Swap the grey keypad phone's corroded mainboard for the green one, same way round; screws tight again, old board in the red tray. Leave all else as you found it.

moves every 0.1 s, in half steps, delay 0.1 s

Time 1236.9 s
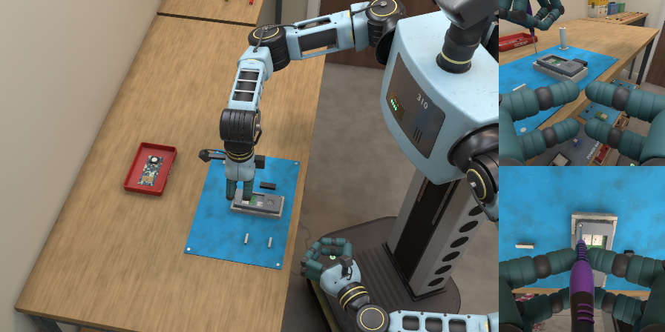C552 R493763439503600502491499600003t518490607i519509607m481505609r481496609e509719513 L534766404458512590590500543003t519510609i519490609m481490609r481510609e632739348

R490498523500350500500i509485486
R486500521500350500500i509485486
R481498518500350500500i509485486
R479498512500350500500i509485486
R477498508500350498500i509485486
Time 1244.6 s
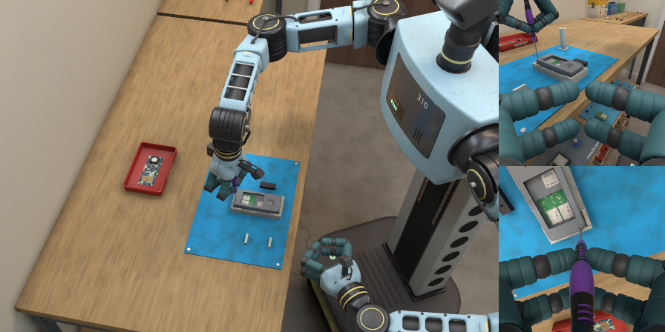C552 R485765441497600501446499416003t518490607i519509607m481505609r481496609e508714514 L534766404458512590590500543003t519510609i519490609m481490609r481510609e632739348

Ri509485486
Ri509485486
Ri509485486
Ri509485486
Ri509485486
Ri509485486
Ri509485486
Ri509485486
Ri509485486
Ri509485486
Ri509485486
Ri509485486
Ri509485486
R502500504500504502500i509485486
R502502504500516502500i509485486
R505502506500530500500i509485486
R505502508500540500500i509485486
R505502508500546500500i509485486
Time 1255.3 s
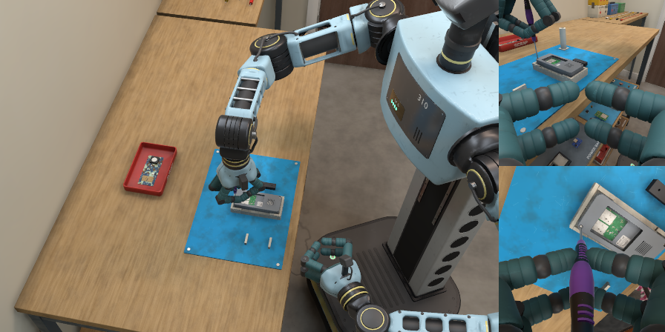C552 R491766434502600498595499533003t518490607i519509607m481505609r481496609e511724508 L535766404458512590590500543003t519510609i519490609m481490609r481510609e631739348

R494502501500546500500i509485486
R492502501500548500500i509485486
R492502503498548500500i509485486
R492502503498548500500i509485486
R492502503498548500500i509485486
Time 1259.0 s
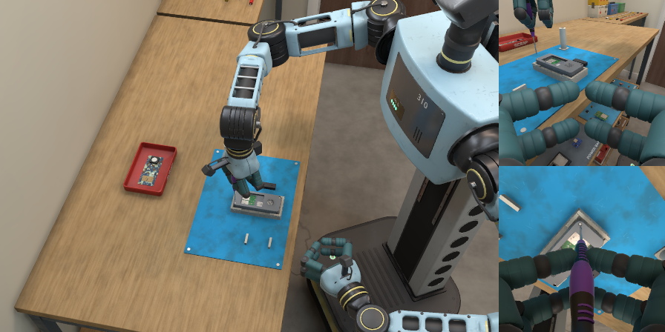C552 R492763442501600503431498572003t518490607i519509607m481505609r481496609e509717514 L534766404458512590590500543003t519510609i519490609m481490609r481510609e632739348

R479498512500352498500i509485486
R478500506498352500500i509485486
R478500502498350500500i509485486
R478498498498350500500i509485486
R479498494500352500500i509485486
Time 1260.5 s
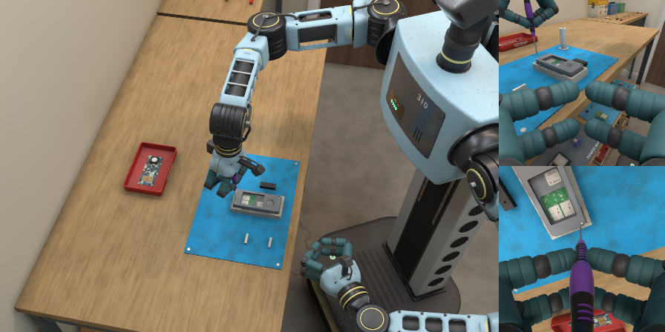C552 R485763441496600500447498415003t518490607i519509607m481505609r481496609e508713514 L534766404458512590590500543003t519510609i519490609m481490609r481510609e632739348

Ri509485486
Ri509485486
R502500502i509485486
R502504500i509485486
R502508500i509485486
R502510500i509485486
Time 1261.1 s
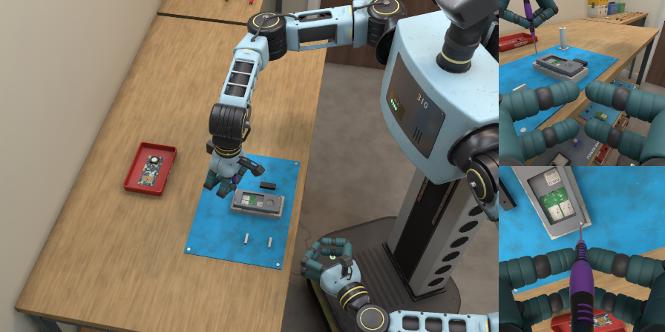C552 R485763441497600501447499415003t518490607i519509607m481505609r481496609e508713514 L534766404458512590590500543003t519510609i519490609m481490609r481510609e632739348

R502510502i509485486
Ri509485486
R500506502i509485486
R500504502i509485486
R500504502i509485486
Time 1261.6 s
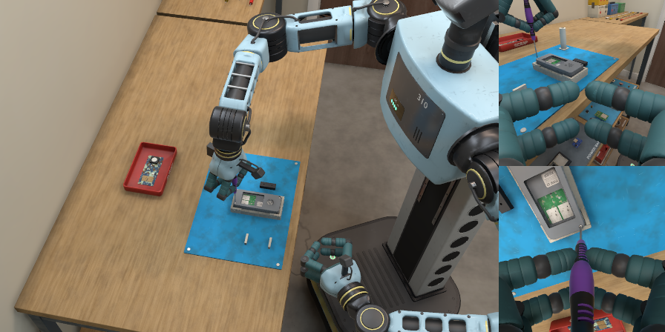C552 R485765440497600501447499415003t518490607i519509607m481505609r481496609e508714514 L534766404458512590590500543003t519510609i519490609m481490609r481510609e632739348

Ri509485486
Ri509485486
Ri509485486
Ri509485486
Ri509485486
Ri509485486
R502498504i509485486
R502496504i509485486
Ri509485486
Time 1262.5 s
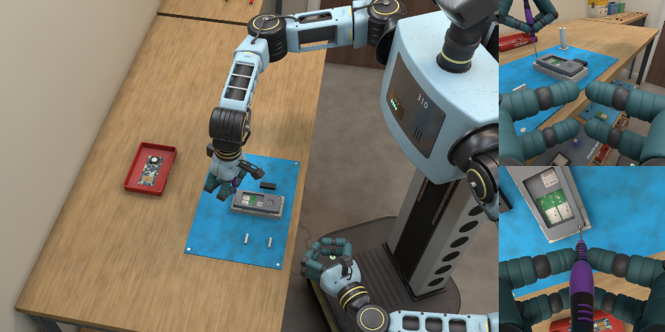C552 R485765441497600501447499415003t518490607i519509607m481505609r481496609e508714514 L534766404458512590590500543003t519510609i519490609m481490609r481510609e632739348

Ri509485486
R502500502i509485486
R502502502i509485486
Ri509485486
R500502502i509485486
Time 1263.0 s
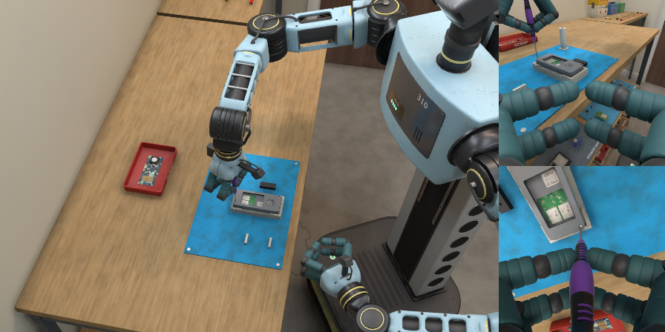C552 R485765441497600501447499415003t518490607i519509607m481505609r481496609e508714514 L535766404458512590590500543003t519510609i519490609m481490609r481510609e632739348

Ri509485486
Ri509485486
Ri509485486
Ri509485486
R502502504500506500500i509485486
R505502506500520500500i509485486
R505504508500534500500i509485486
R505504508500542500500i509485486
R507504507500546500500i509485486
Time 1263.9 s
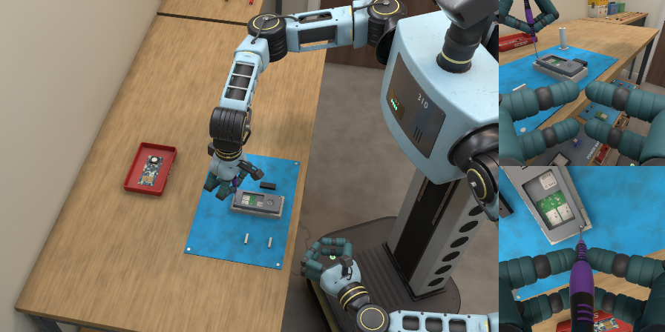C552 R485766441497600501438499421003t518490607i519509607m481505609r481496609e508714514 L535766404458512590590500543003t519510609i519490609m481490609r481510609e631739348

R507504507500548500500i509485486
R507504507500548500500i509485486
R507502507500548500500i509485486e502514504
R509502507500548500500i509485486
R509504507500548500500i509485486
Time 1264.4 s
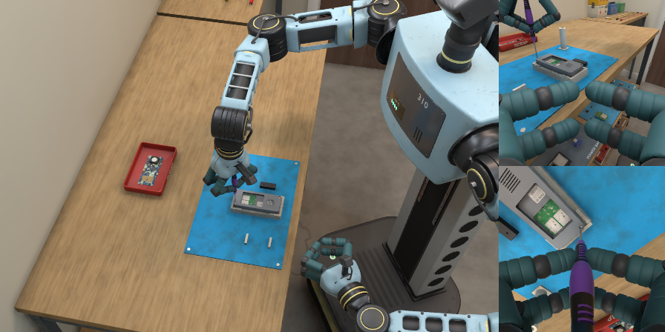C552 R486766442497600501416499445003t518490607i519509607m481505609r481496609e509715515 L535766404458512590590500543003t519510609i519490609m481490609r481510609e631739348

R509502505500548500500i509485486
R509502505500548500500i509485486
R509504505502548500500i509485486
R509504505502548500500i509485486
R508504503500542500500i509485486
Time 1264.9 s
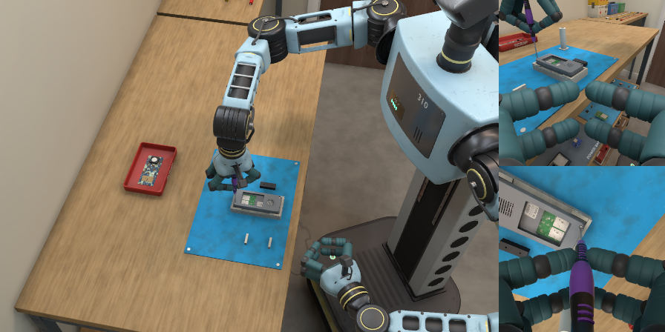C552 R488766443498600502403499475003t518490607i519509607m481505609r481496609e509716515 L535766404458512590590500543003t519510609i519490609m481490609r481510609e631739348

R506502503500528500500i509485486
Ri509485486
Ri509485486
Ri509485486
Ri509485486
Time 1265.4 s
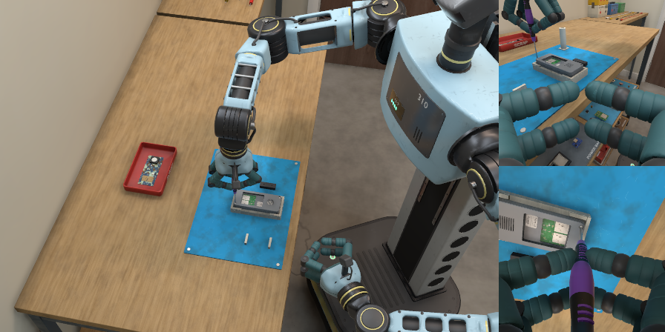C552 R488766443499600503400499491003t518490607i519509607m481505609r481496609e509717515 L534766404458512590590500543003t519510609i519490609m481490609r481510609e631739348

R500504502500502500500i509485486
R502504504500514500500i509485486
R506504503500528500500i509485486
R508502503500540500500i509485486
R508502501502546500500i509485486
R508502501502548500500i509485486
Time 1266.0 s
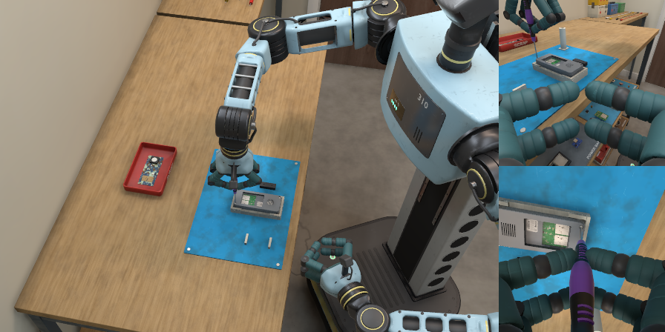C552 R489766443499600503400499506003t518490607i519509607m481505609r481496609e509717516 L535766404458512590590500543003t519510609i519490609m481490609r481510609e631739348

R508502501500548500500i509485486
R508504501500548500500i509485486
R508504501500548500500i509485486
R508502499500548500500i509485486
R508502499500548500500i509485486
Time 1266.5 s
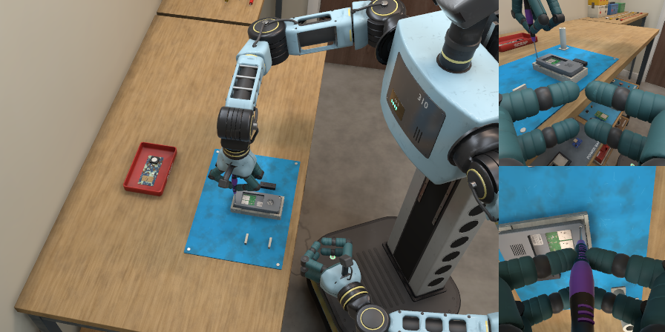C552 R491766443500600503407499538003t518490607i519509607m481505609r481496609e509718515 L535766404458512590590500543003t519510609i519490609m481490609r481510609e631739348

R508504499500548500500i509485486
R508504499500548500500i509485486
R508502497502548500500i509485486
R508502497502548500500i509485486
R506502497500536500500i509485486
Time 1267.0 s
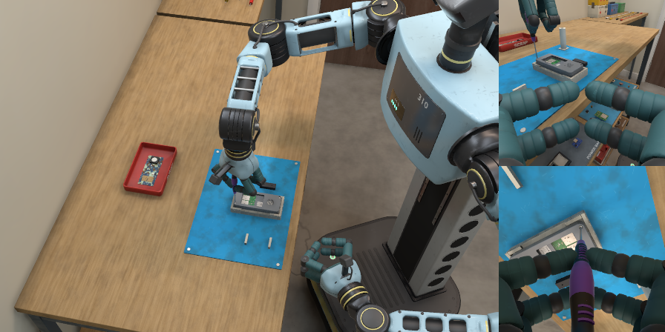C552 R492766442501600503425499566003t518490607i519509607m481505609r481496609e509719514 L535766404458512590590500543003t519510609i519490609m481490609r481510609e631739348

Ri509485486
Ri509485486
Ri509485486
Ri509485486
Ri509485486
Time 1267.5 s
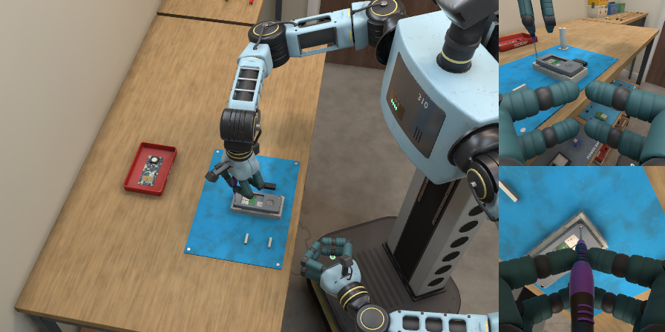C552 R492766441501600503433499574003t518490607i519509607m481505609r481496609e509719514 L535766404458512590590500543003t519510609i519490609m481490609r481510609e631739348

R502502502500506498500i509485486
R504502500500520498500i509485486
R504502498500534500500i509485486
R506502497500544500500i509485486
R506502495500548500500i509485486
R506504495500548500500i509485486
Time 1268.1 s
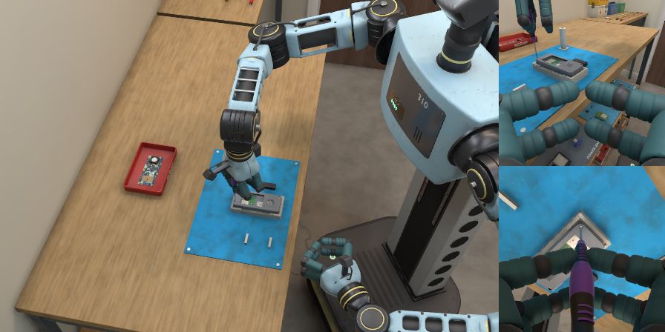C552 R493766441501600502448499585003t518490607i519509607m481505609r481496609e509720514 L535766404458512590590500543003t519510609i519490609m481490609r481510609e631739348

R504504496500548500500i509485486
R504502496500548500500i509485486
R504502496500548498500i509485486
R504502496500548498500i509485486
R504502496500548498500i509485486
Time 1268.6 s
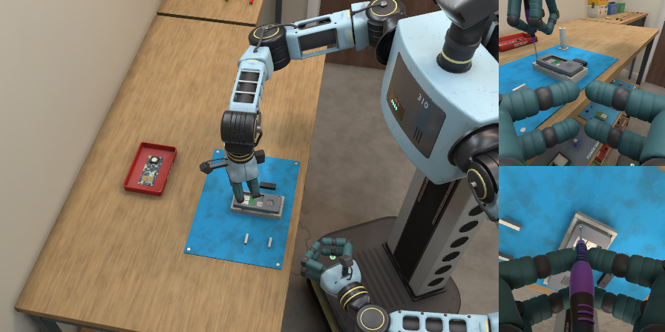C552 R493766439502600502478499598003t518490607i519509607m481505609r481496609e510720512 L535766404458512590590500543003t519510609i519490609m481490609r481510609e631739348

R501502494500548500500i509485486
R501504494500548500500i509485486
R501504494500548500500i509485486
R502502496500542500500i509485486
R500502498500528500500i509485486
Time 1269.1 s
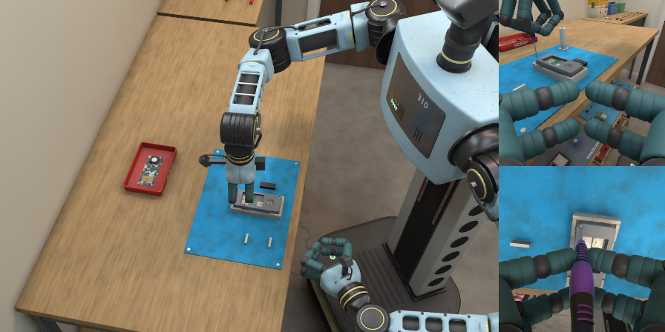C552 R494766438503600501511499599003t518490607i519509607m481505609r481496609e510721511 L535766404458512590590500543003t519510609i519490609m481490609r481510609e631739348

Ri509485486
Ri509485486
Ri509485486
Ri509485486
R502502502500502498500i509485486
R502502500500514498500i509485486
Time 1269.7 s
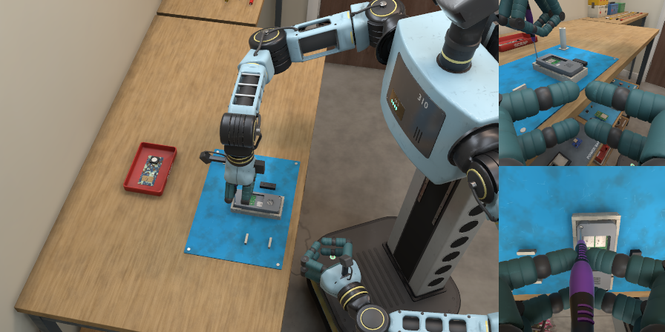C552 R493766437503600501520499598003t518490607i519509607m481505609r481496609e510721511 L535766404458512590590500543003t519510609i519490609m481490609r481510609e631739348

R500502498500528500500i509485486
R500502496500540500500i509485486
R500502496500546500500i509485486
R500502496500548500500i509485486
R498502496500548500500i509485486e505516493
